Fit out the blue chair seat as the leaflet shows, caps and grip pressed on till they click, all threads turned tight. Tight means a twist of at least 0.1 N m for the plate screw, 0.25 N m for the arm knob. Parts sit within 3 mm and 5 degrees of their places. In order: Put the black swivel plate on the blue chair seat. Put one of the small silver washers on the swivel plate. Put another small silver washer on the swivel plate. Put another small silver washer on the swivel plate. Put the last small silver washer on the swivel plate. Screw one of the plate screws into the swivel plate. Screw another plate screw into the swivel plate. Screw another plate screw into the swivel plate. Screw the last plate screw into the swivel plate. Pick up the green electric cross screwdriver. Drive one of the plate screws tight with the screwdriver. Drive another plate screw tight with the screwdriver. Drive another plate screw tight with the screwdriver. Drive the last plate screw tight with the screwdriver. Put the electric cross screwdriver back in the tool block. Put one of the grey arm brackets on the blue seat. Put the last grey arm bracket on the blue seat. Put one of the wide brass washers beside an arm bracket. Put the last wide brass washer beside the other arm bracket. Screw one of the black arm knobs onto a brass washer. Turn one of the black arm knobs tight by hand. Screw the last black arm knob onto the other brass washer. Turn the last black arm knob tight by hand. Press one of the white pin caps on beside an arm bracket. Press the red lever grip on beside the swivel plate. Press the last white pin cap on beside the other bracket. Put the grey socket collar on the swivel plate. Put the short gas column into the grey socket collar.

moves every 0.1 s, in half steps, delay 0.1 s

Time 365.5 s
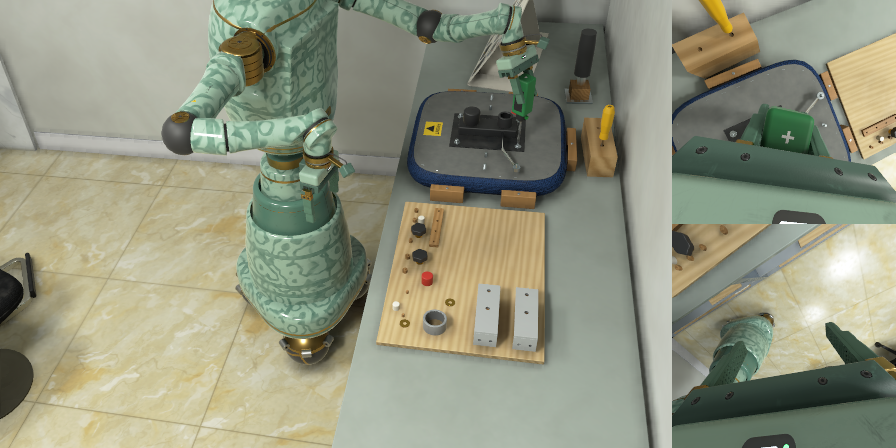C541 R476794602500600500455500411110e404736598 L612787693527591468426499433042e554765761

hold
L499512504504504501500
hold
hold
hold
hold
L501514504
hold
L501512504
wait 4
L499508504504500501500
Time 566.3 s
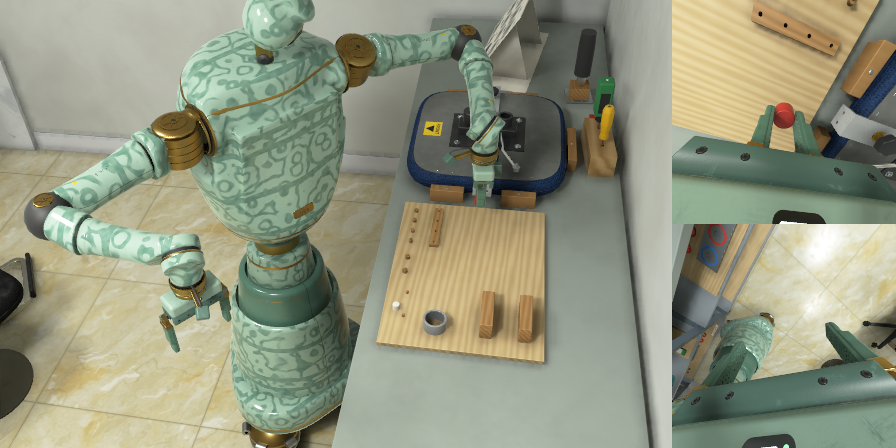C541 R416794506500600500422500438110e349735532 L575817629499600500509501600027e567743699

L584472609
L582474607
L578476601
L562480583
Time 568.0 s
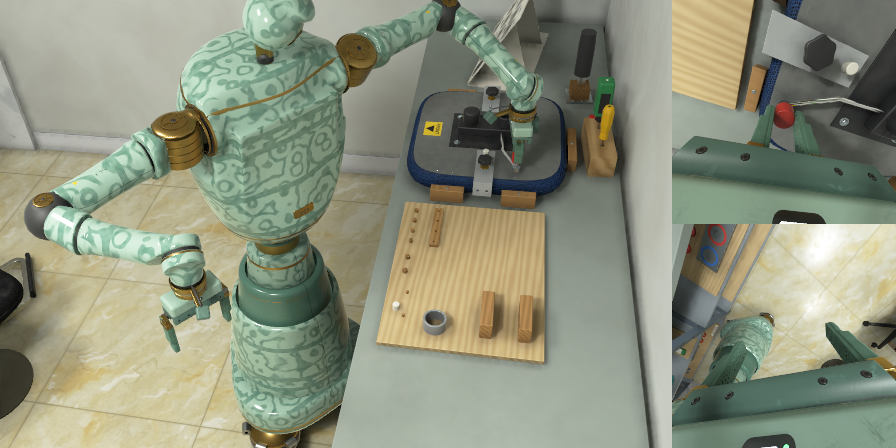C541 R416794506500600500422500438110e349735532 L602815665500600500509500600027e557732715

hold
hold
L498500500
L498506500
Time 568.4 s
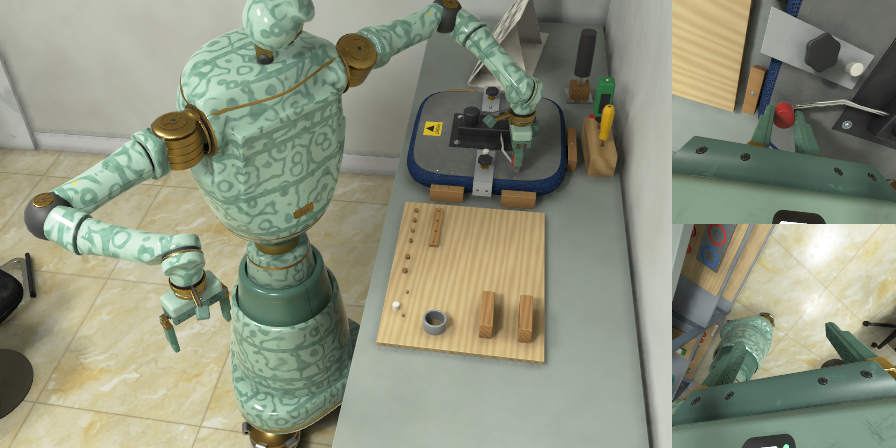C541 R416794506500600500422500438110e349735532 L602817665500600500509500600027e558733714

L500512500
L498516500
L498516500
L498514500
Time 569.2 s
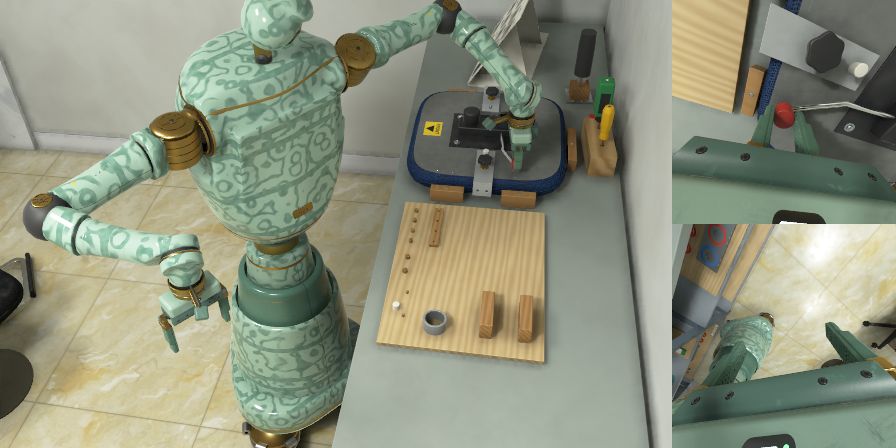C541 R416794506501600500422501438110e349735532 L602819665501600500509500600027e558733713

L498524500
L498526500
hold
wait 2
L498518500
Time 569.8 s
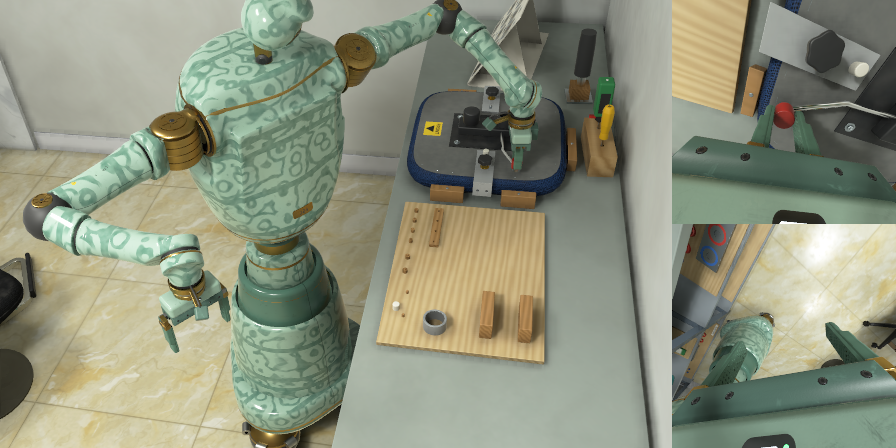C541 R416794506501600500422501438110e349735532 L602820665501600500509500600027e558733713

L498510500
L498504500
L498498500
L498496500
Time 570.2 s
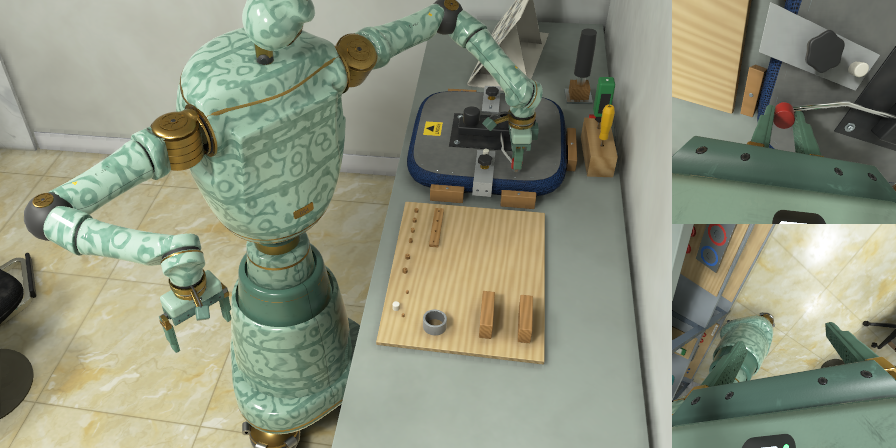C541 R416794506500600500422500438110e349735532 L602820665500600500509500600027e558733714

hold
hold
L498498500500500500500
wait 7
L500498500500500500512
hold
hold
hold
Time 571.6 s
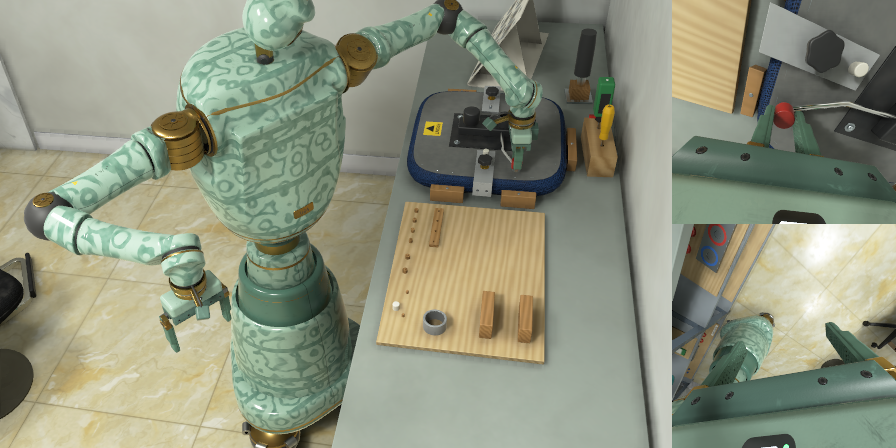C541 R416794506500600500422500438110e349735532 L602820665500600500509500600027e558733713

hold
hold
L498496500
L498478500
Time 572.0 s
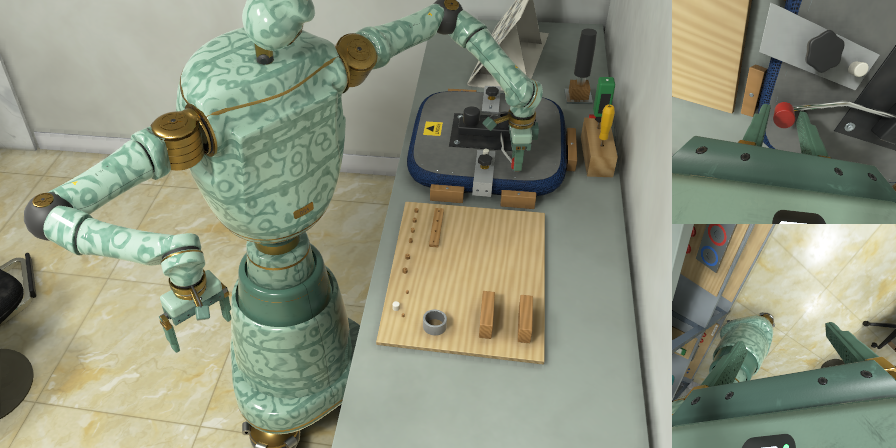C541 R416794506500600500422500438110e349735532 L602819665500600500509500600039e558733713

L494460497
L482452480
L464456457500502502500
L443476429500504502500
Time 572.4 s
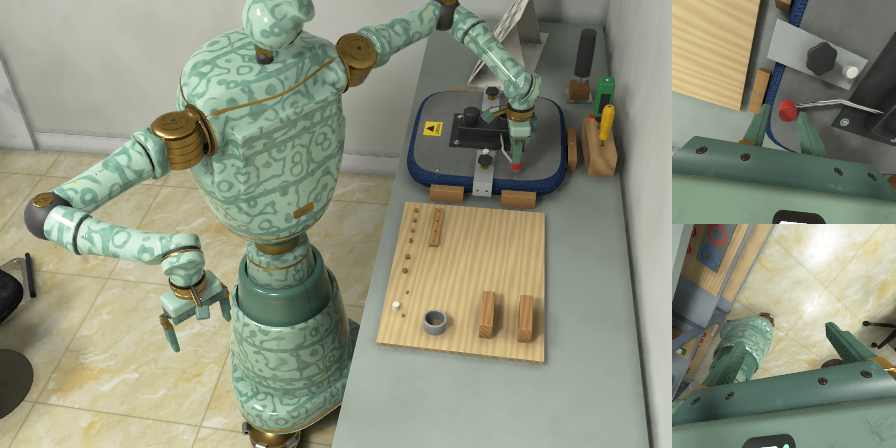C541 R416794506500600500422500438110e349735532 L600811662501600500509500600039e557731715

L425500408500504500500
L418514399500504500500
L416520397498504500500
L418522399500506502500
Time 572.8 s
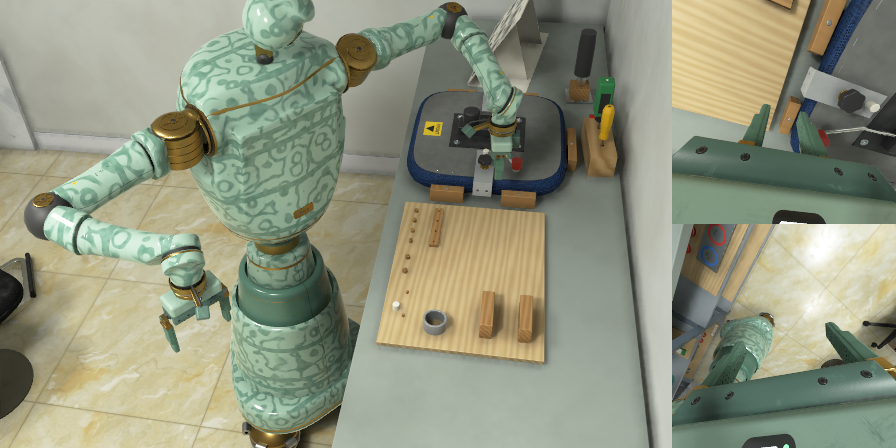C541 R416794506500600500422500438110e349735532 L584811643500600500512500599039e561735710

L418522399500506502500
L419522399e535550417
L417522399498504500500
L419520399498504500500
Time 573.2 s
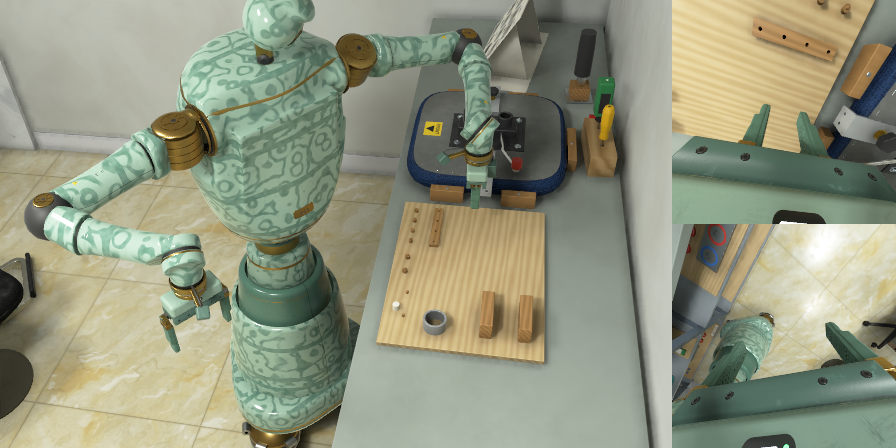C541 R416794506500600500422500438110e349735532 L567816622500600500516500599039e568746695

L417520399498504500500
L417520399500504500500
L417522399500506500500
L418522399
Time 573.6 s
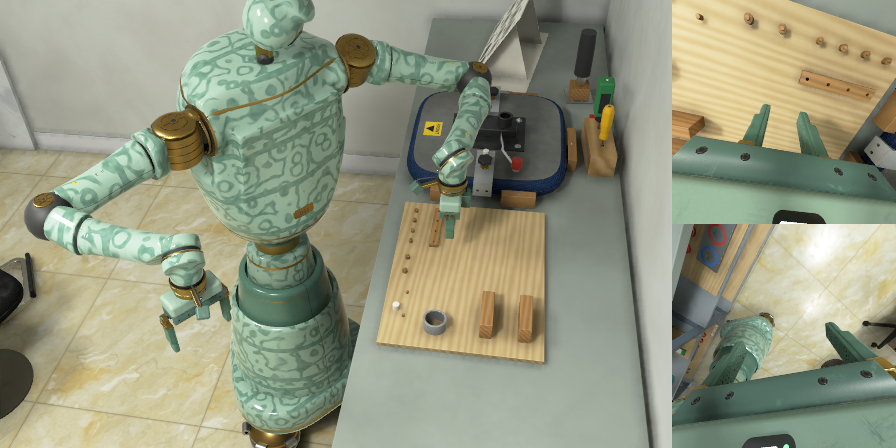C541 R416794506500600500422500438110e349735532 L549821600500600501519499598039e571757672

L418520399498504502500
L419520401498506502500
L417520401498506500500
L419520401498504500500
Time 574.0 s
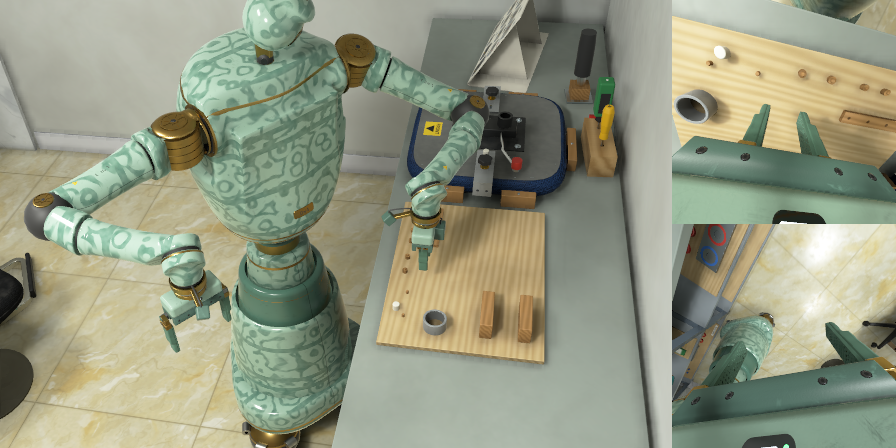C541 R416794506500600500422500438110e349735532 L532826579500600501523499597039e567764646

L425518408498504500500
L439516427498504500500
L457510448
L480506474
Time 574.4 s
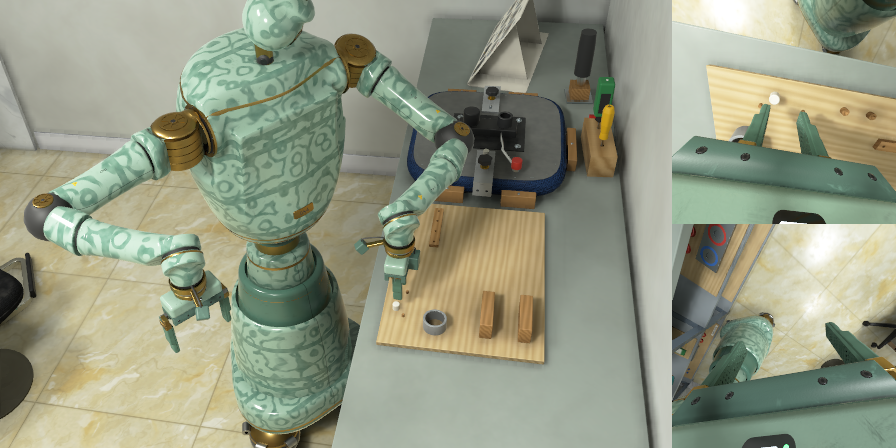C541 R416794506500600500422500438110e349735532 L517829562500600500526500597039e555768625

hold
hold
hold
hold
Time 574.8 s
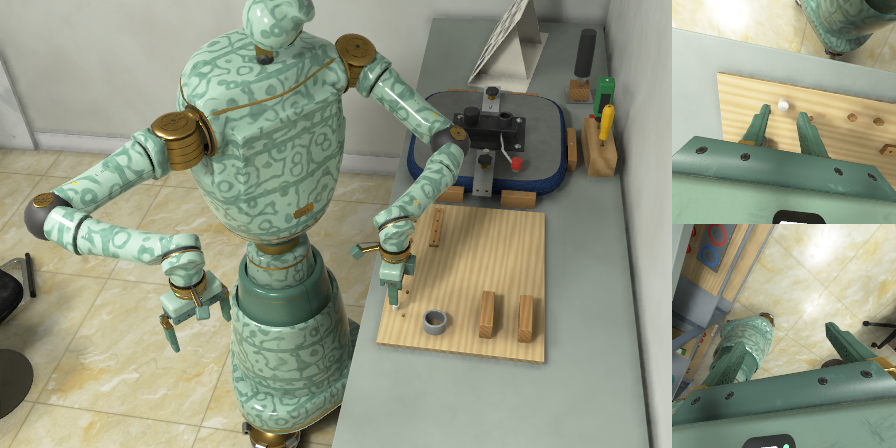C541 R416794506500600500422500438110e349735532 L516830559500600500526500597039e552769622

L500502502500500500491
L500516500
L500532500
L500540500
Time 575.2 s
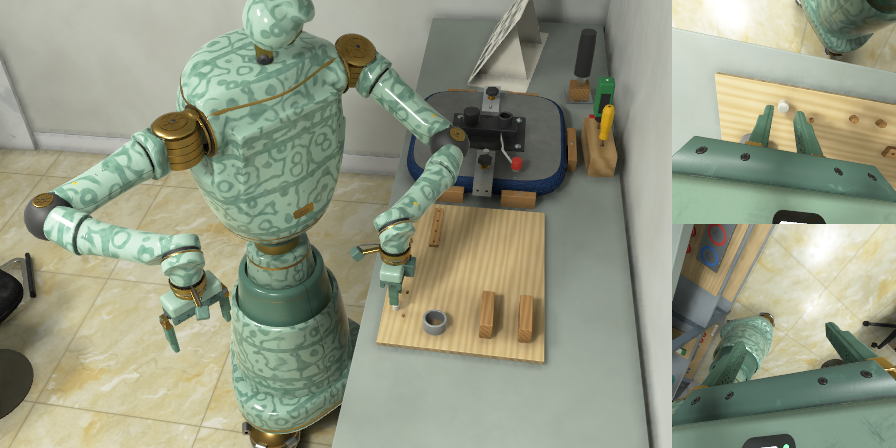C541 R416794506500600500422500438110e349735532 L516833559500600500526500597030e551771622

L500538500
L502524500
L500508500
hold
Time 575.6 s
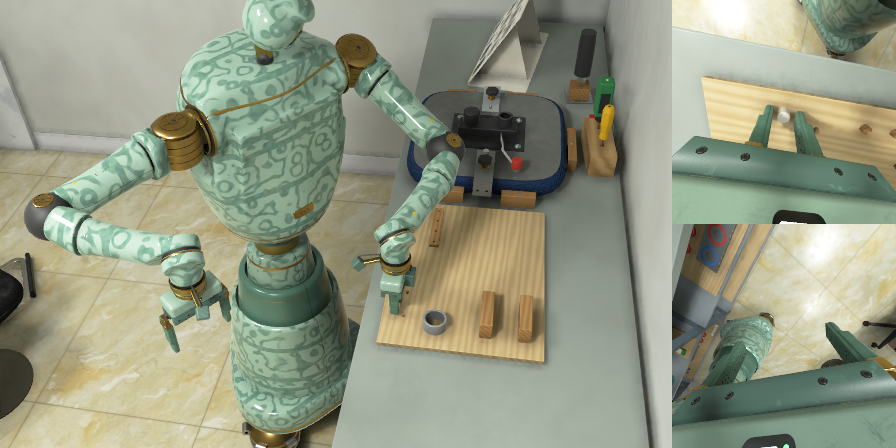C541 R416794506500600500422500438110e349735532 L516839559500600500526500597030e550773623

hold
hold
L500498500500500500471
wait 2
L500500502
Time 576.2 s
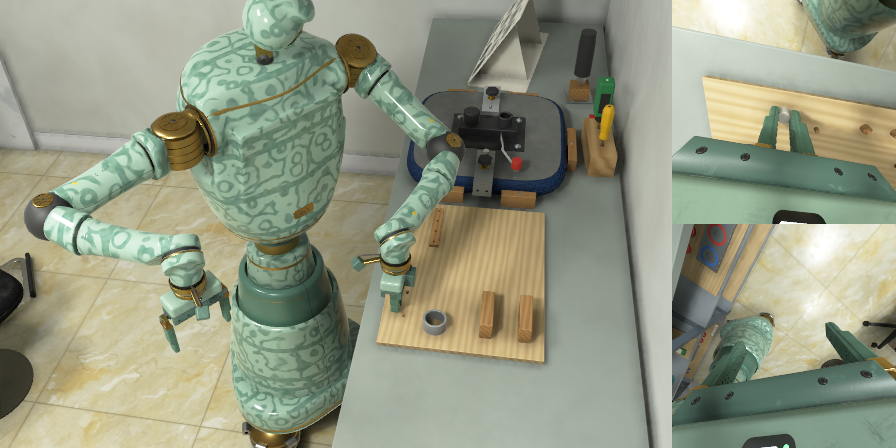C541 R416794506500600500422500438110e349735532 L516838559500600500526500597016e550773622

L500496502
L502476504
L509454509
L533436529500494500500
L559426551500490500500
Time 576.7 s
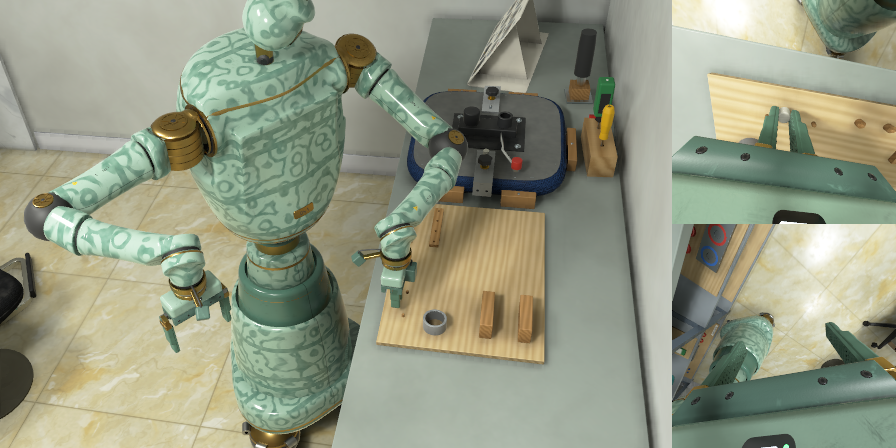C541 R416794506500600500422500438110e349735532 L517834560500600500526500597016e552771623

L579436573502486502500
L588452586502484502500
L591464594502482500500
L591472600502480500500
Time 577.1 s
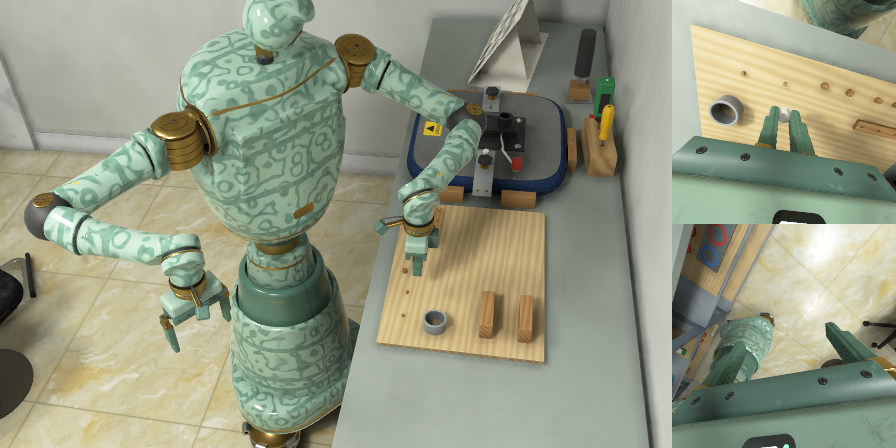C541 R416794506500600500422500438110e349735532 L534820576500600499515501599016e568760644

L590480602502480500500
L588486606502480500500
L584488609502480500500
L583486613502480500500
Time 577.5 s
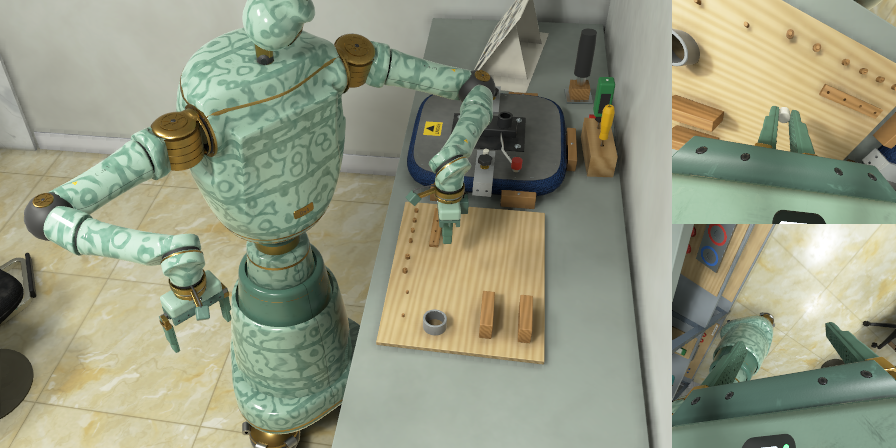C541 R416794506500600500422500438110e349735532 L550816594500600500503500600016e572755664

L577486614500482500500
L573486614500482500500
L569486618502480500500
L565486621502480500500
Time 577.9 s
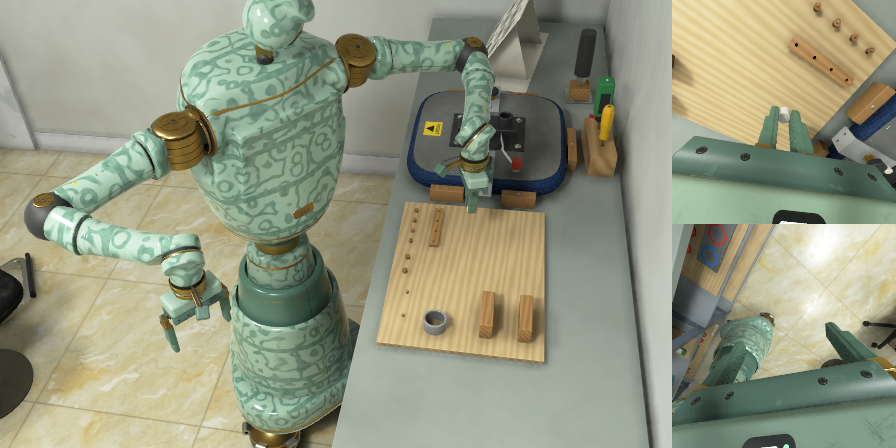C541 R416794506500600500422500438110e349735532 L567813618500600499488501599016e570747690

L561486621502480500500
L555486623500480500500
L551486624500480500500
L548486628502480500500
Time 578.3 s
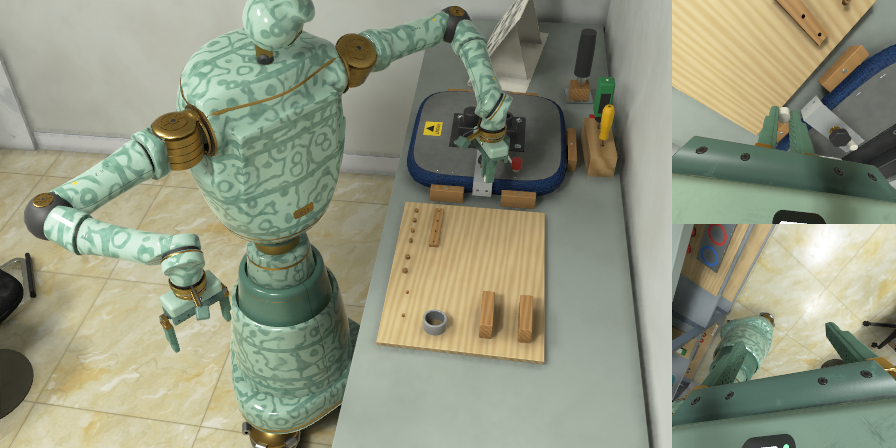C541 R416794506500600500422500438110e349735532 L580810643499600500474500596016e560735710

L542486629502480500500
L538486631502480500500
L534486629500482498500e444466543
L530486630500482498500e447476537
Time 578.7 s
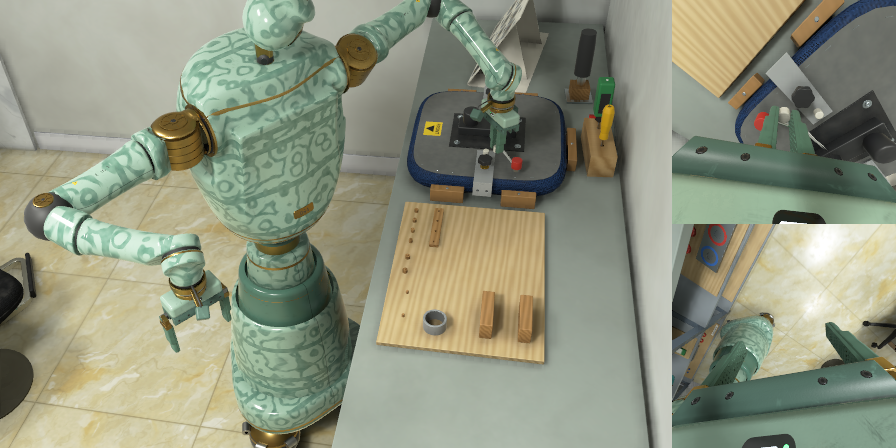C541 R416794506500600500422500438110e349735532 L591807674499600500458500591016e545722725

L524486632502480500500e453480530
L520486633502480500500e456484526
L518488633500480500500
L512492633500482500500
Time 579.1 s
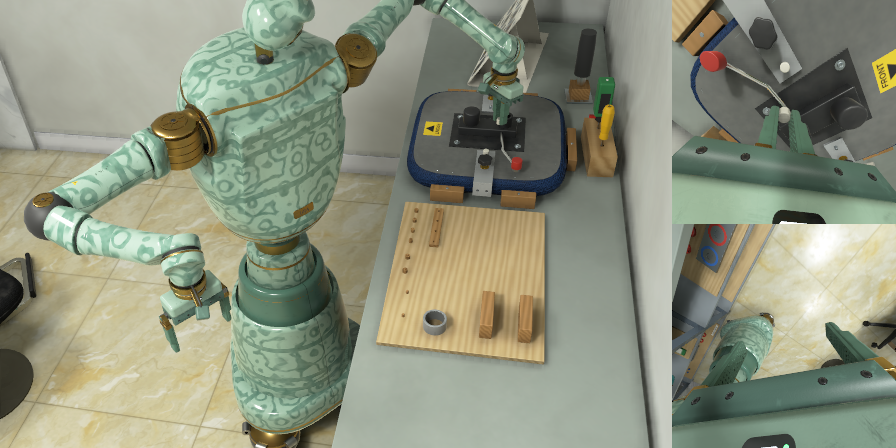C541 R416794506500600500422500438110e349735532 L595805698500600500447500585016e538719730

L508498636502482500500
L506504634502482500500
L502522628502482500500
L499540617502484500500
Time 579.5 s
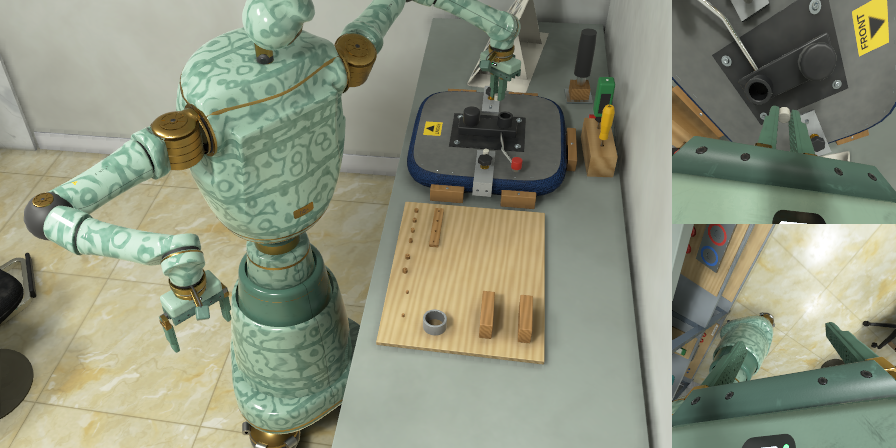C541 R416794506500600500422500438110e349735532 L598804727500600499436500577016e532719733

L497550581502490500500
L500552540502494500500
L501534514
hold
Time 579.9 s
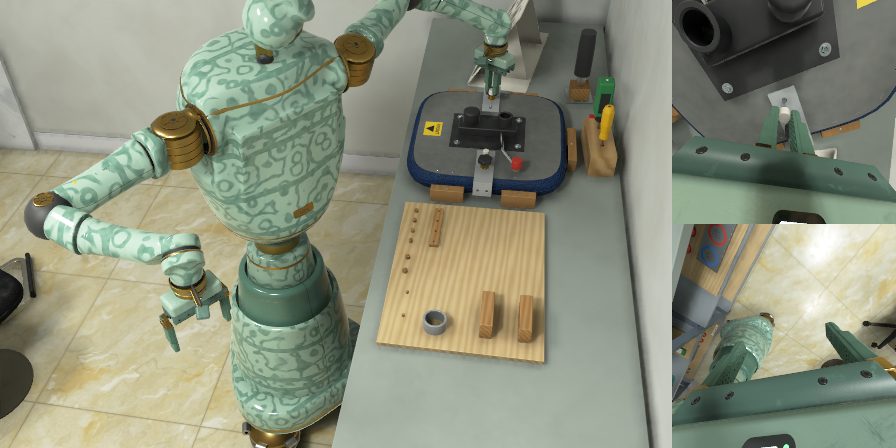C541 R416794506500600500422500438110e349735532 L597814745500600500430500571016e534726733

hold
hold
L500522498
L500542496
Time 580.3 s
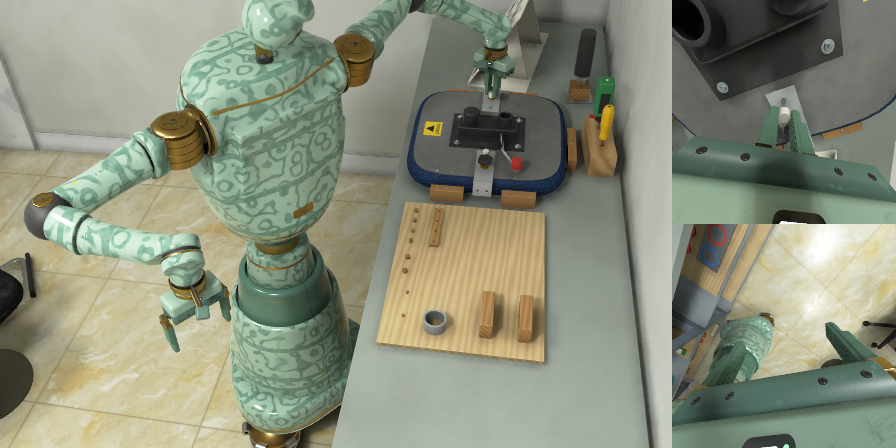C541 R416794506500600500422500438110e349735532 L598815745500600500429500571016e535727733

L500540496
L500524500
L500510500
L500502500
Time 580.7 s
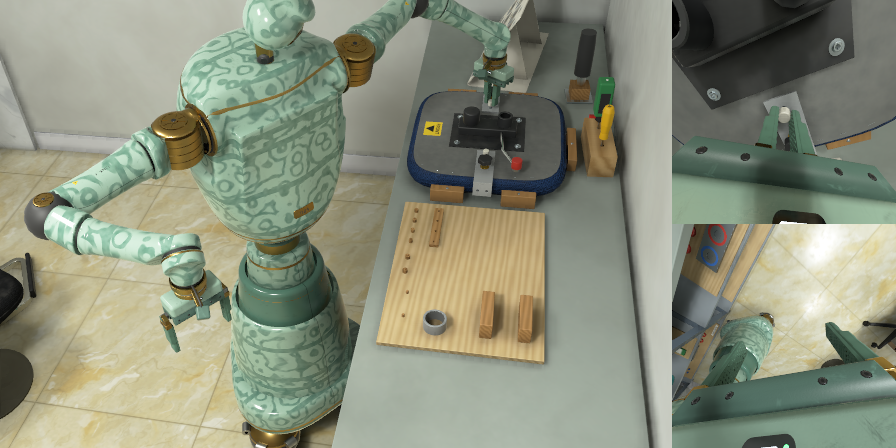C541 R416794506500600500422500438110e349735532 L598823745500600500429500571016e537730732

hold
hold
L498506500
L498510500
L500512500
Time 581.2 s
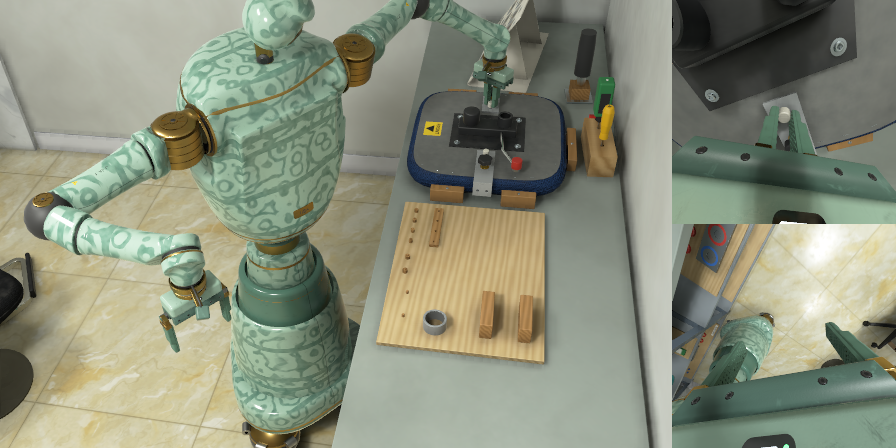C541 R416794506500600500422500438110e349735532 L598824745500600500429500571016e537731732

L500514500498500500500
L500516500
L500520500
L500522500
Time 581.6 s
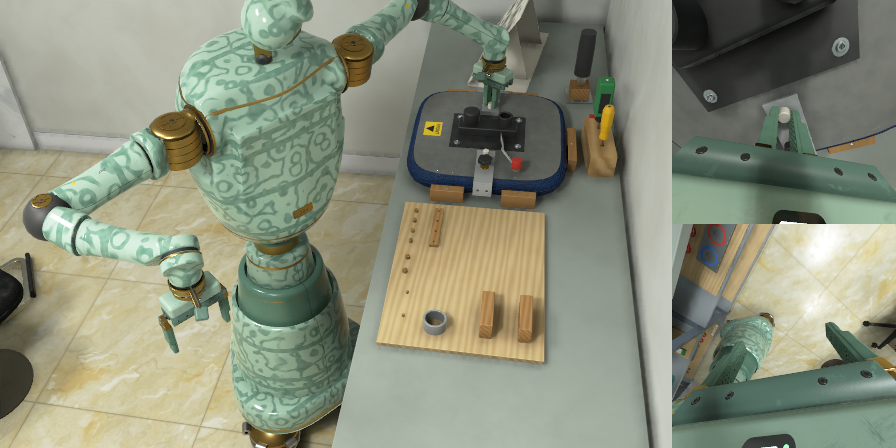C541 R416795506501600500422501438110e349735532 L598825745501600500429501571016e538732732

hold
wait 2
L500508500
L500498500
L500496500
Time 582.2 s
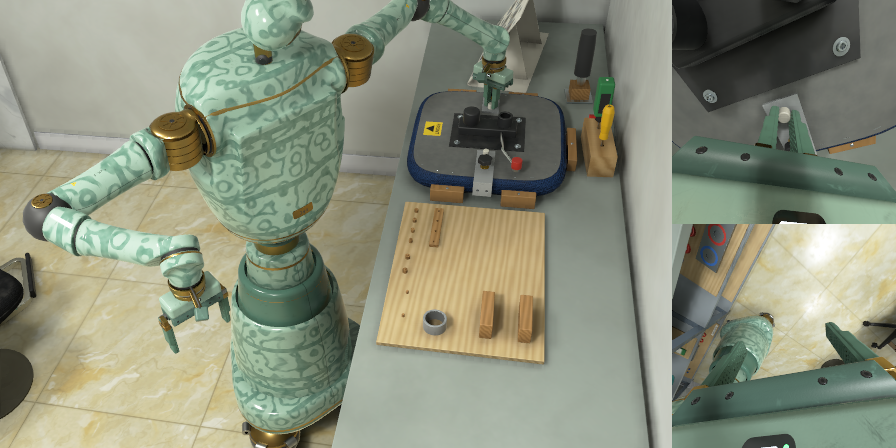C541 R416795506500600500422500438110e349735532 L598825745500600500429500571016e538732731

hold
hold
L498498500
hold
hold
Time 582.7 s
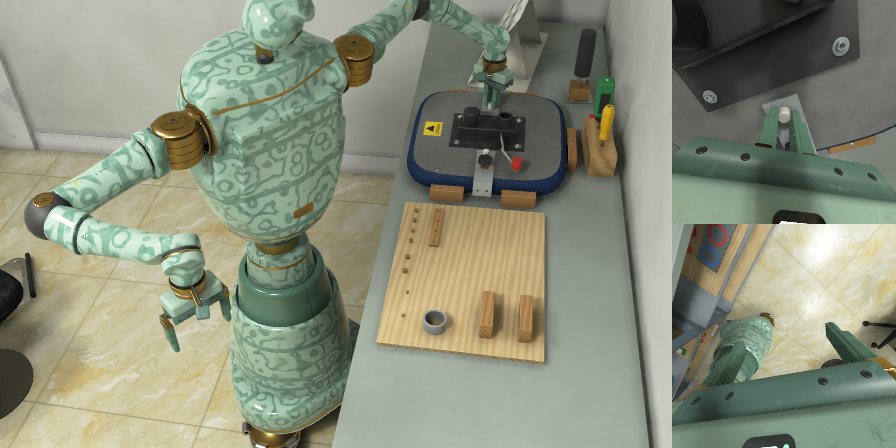C541 R416794506500600500422500438110e349735532 L598825745500600500430500571016e538731732

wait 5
L500498500500500500540
L500498500500500500540
L500498500500500500540
L500500500500500500517
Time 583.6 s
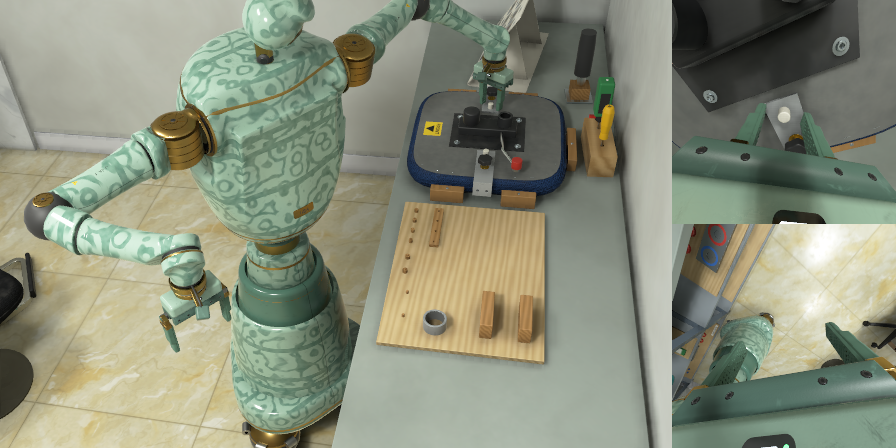C541 R416794506500600500422500438110e349735532 L598825745500600500430500571057e538731732

hold
hold
L498494500
L498474498
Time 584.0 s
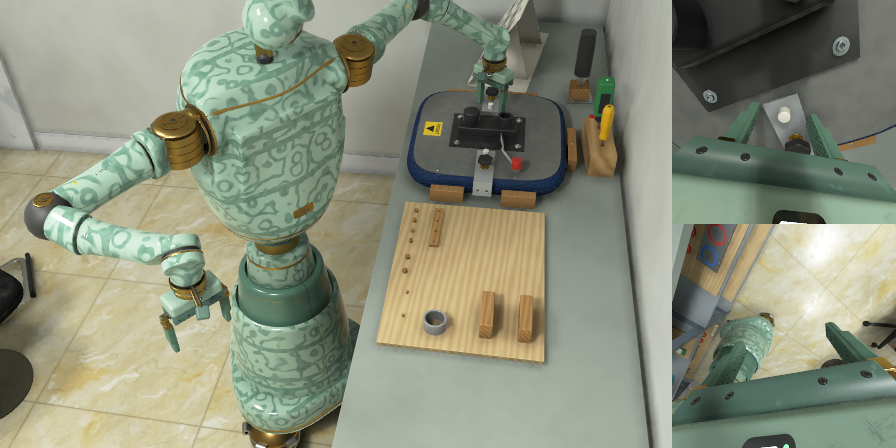C541 R416794506500600500422500438110e349735532 L598825745500600500430500571066e538731732

L499448492
L499422472
L499410444
L496424408
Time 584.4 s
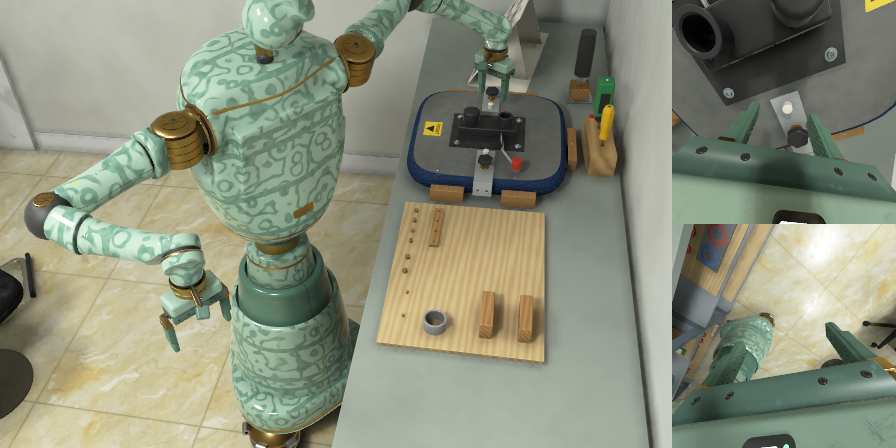C541 R416794506500600500422500438110e349735532 L597810739500600500429500571066e533723734

L495448382
L492472368
L489490362
L487502361
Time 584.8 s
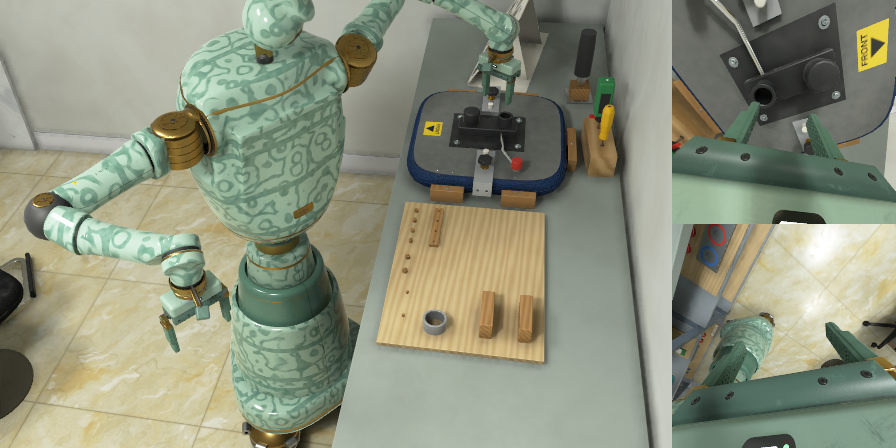C541 R416794506500600500422500438110e349735532 L596803717500600500430500571066e532716732

L483508359
L481512361e544516476
L479514363e550530473
L478514363
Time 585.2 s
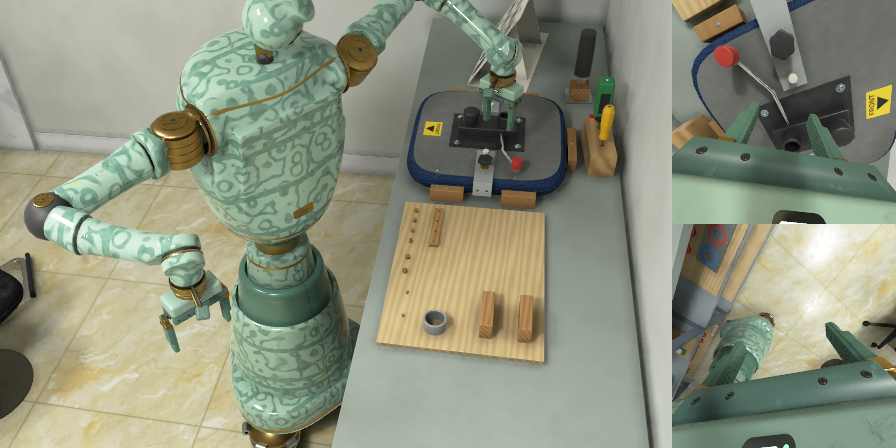C541 R416794506500600500422500438110e349735532 L592805687500600500430500571066e540716727

L474514366
L470512368
L468512368
L466512367
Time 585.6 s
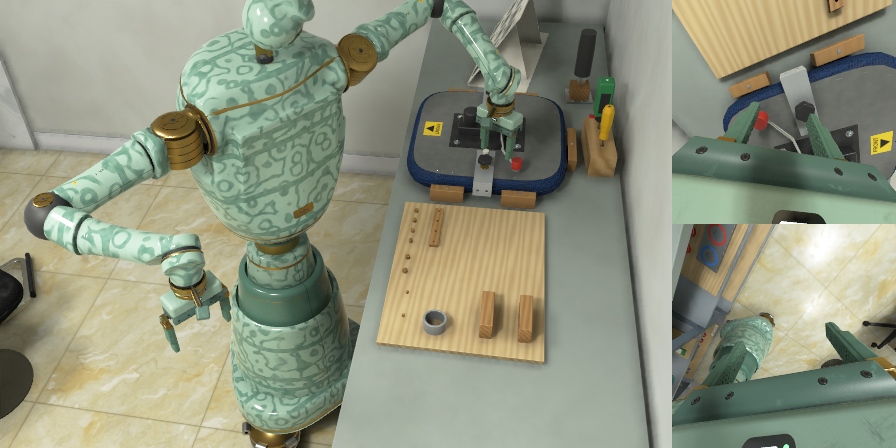C541 R416794506500600500422500438110e349735532 L587807659500600501430500571066e552724719

L464514367
L460514369498498500500
L458512369
L456512371e539568394
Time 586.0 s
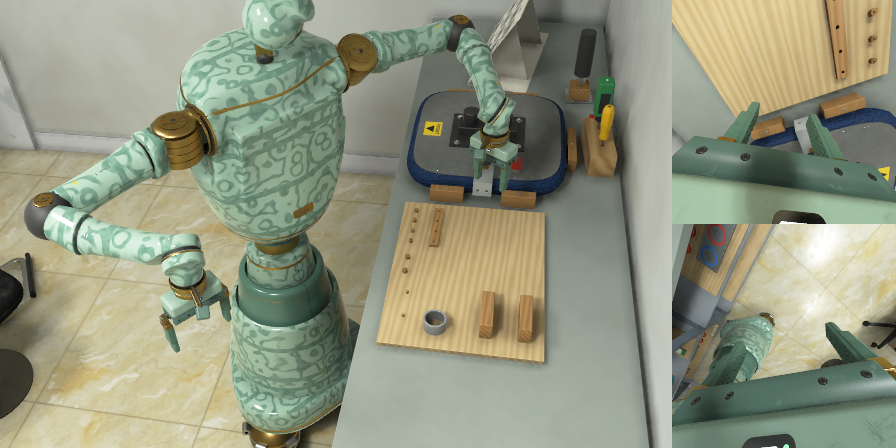C541 R416794506500600500422500438110e349735532 L577811628500600500429500571066e567745698

L454512372
L450512372
L446512374
L444512375498500500500
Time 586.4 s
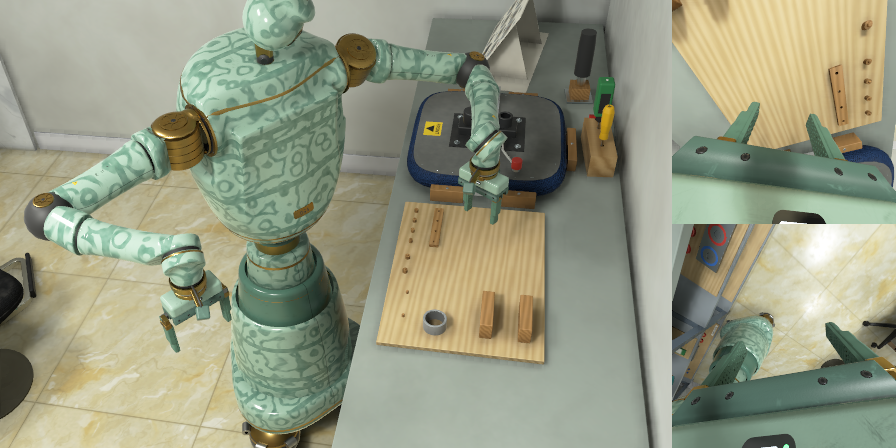C541 R416794506500600500422500438110e349735532 L567813600500600501429500571066e571756673

L440514375
L439514377
L439512379
L437512379
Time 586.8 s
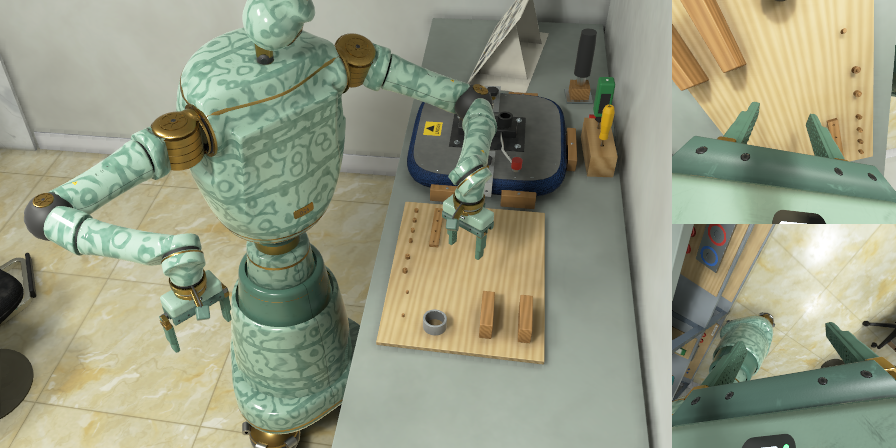C541 R416794506500600500422500438110e349735532 L555816574500600501429500571066e567762645

L433514382
L431518386
L436524395
L453534424
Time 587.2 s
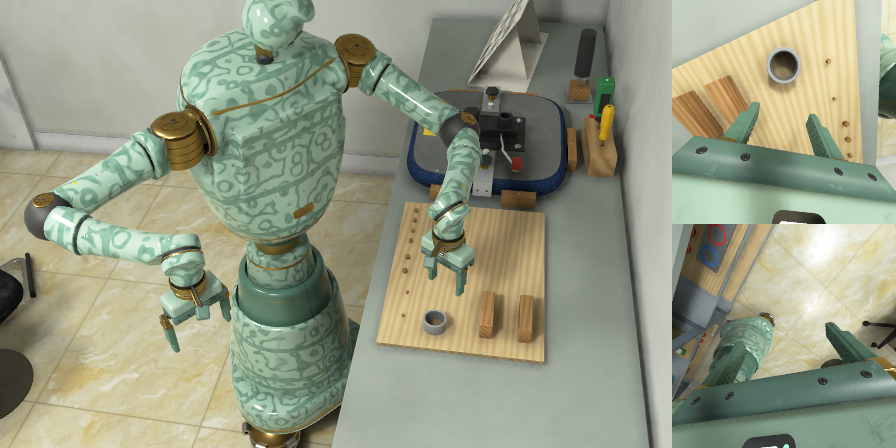C541 R416794506500600500422500438110e349735532 L541820550500600501429500571066e554764621

L470536453
L488524481
L498510496
hold
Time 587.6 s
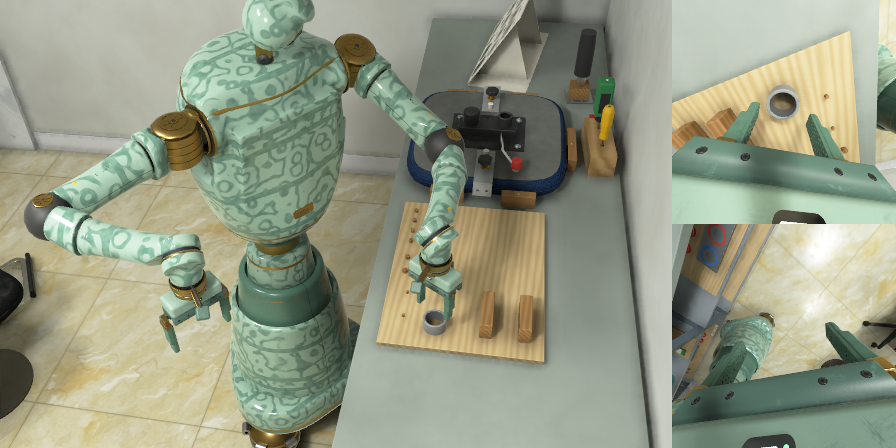C541 R416794506500600500422500438110e349735532 L536825544500600500429500571066e548766615

hold
hold
L500504502
L500524502
L502546500
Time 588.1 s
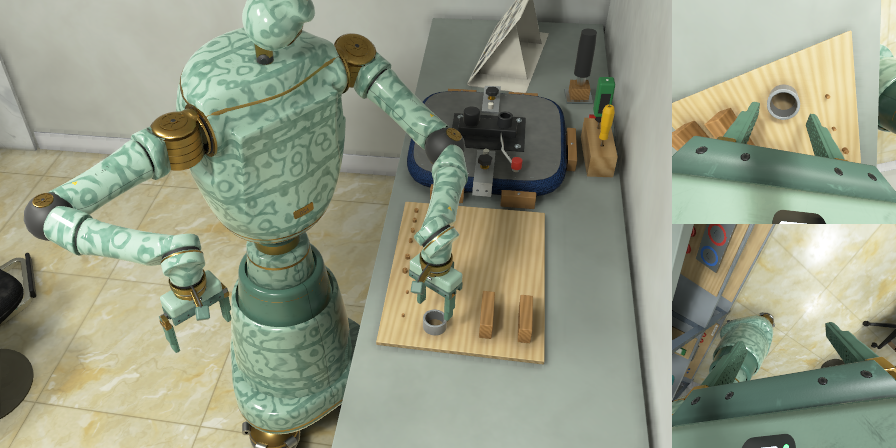C541 R416794506500600500422500438110e349735532 L537826544500600500429501571066e548767615

L502556500
L500552500
L500530502
L500510502
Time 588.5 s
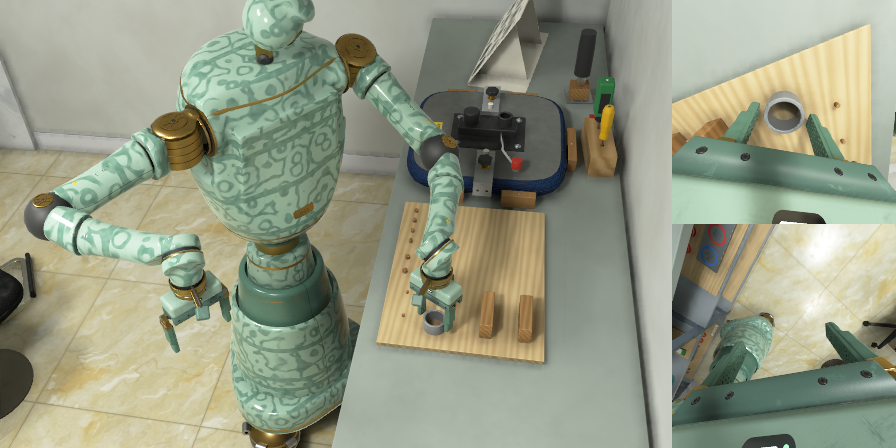C541 R416794506500600500422500438110e349735532 L537836544500600500429500571066e545771615

L500500500500500500500
hold
L500498500
hold
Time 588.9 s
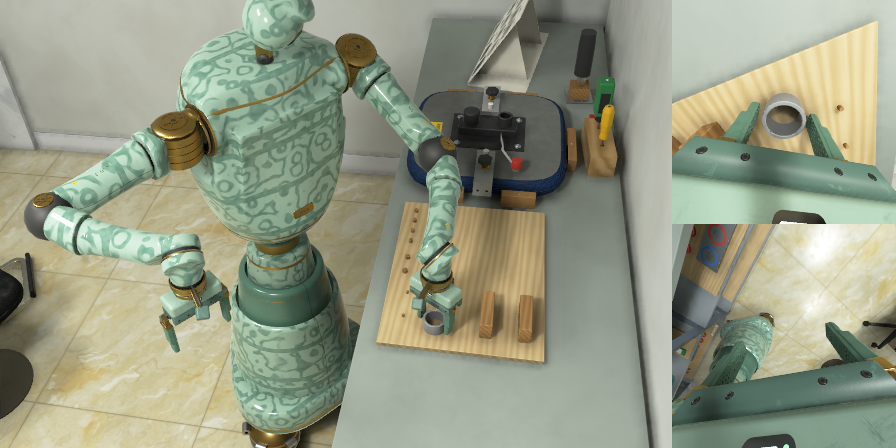C541 R416794506500600500422500438110e349735532 L537837544500600500429500571066e544771615

hold
hold
L500498502
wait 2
L500498500
hold
L500498500500500500481
hold
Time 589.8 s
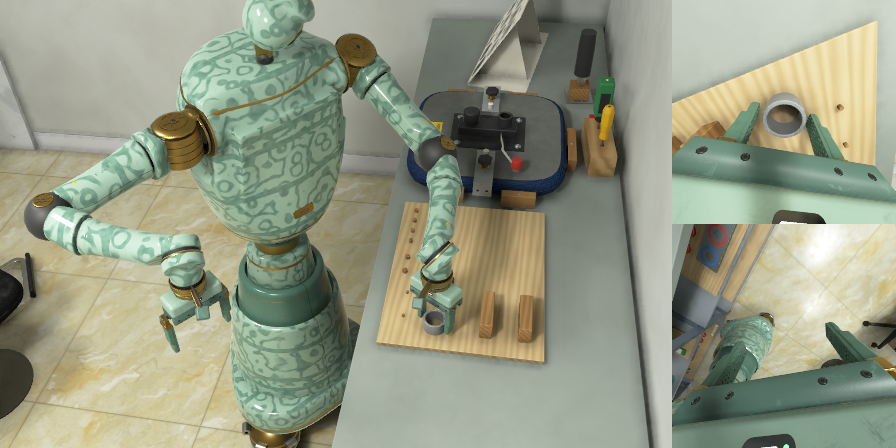C541 R416794506500600500422500438110e349735532 L537837544500600500429500571064e544771615

hold
hold
L500486504
L505466510500498500493
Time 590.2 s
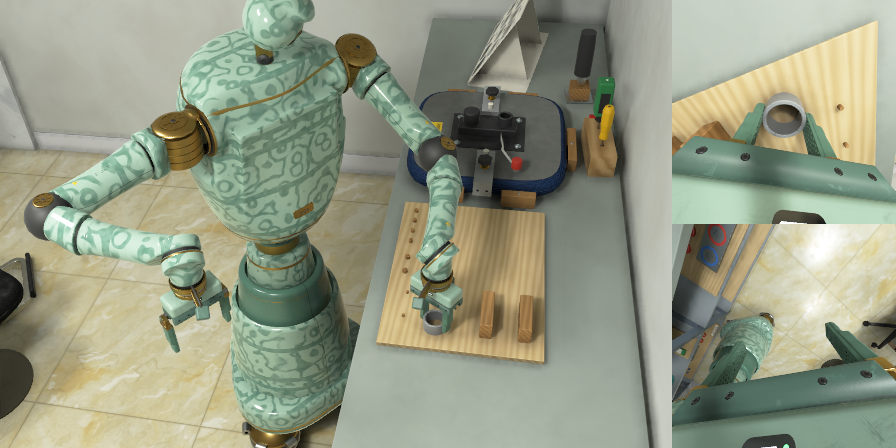C541 R416794506500600500422500438110e349735532 L537837544500600500429500571053e544771615

L523444528500488500500
L547432554500476502504
L567432578500468502500
L579440593500464502500
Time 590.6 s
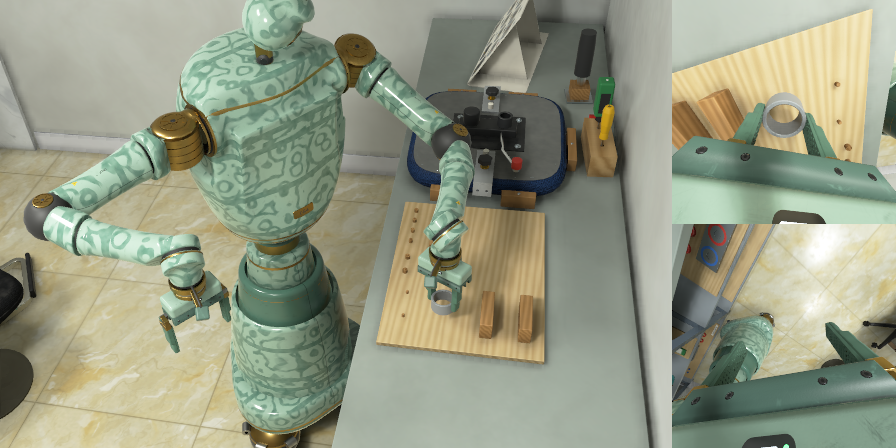C541 R416794506500600500422500438110e349735532 L544825551500600499422501562053e553767622

L583446599502460500500
L585448601502460500500
L583450601502460502500
L584452601502460502500
